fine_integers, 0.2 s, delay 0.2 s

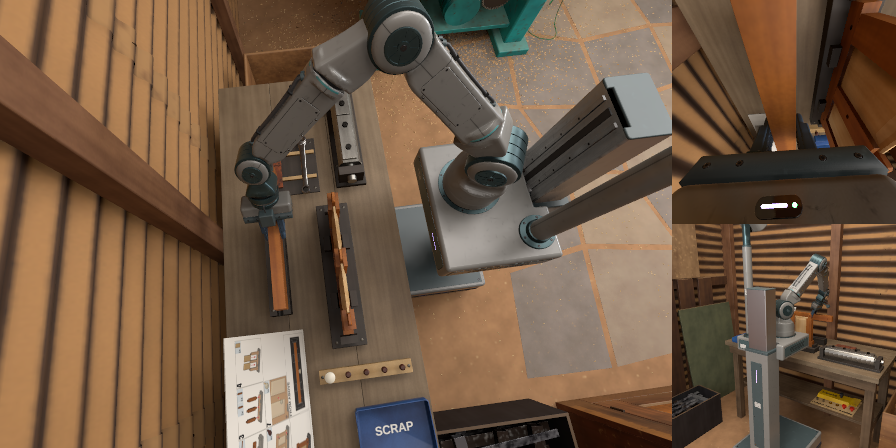R 580 71 232, 0 42 -91, -100 0 0, 28. Base. Camera 457 318 1072, -4 -29 -96, -99 13 0
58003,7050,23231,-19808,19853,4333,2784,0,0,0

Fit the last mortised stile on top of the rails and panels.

51669,12332,29180,-19828,19833,4378,1752,2,0,2
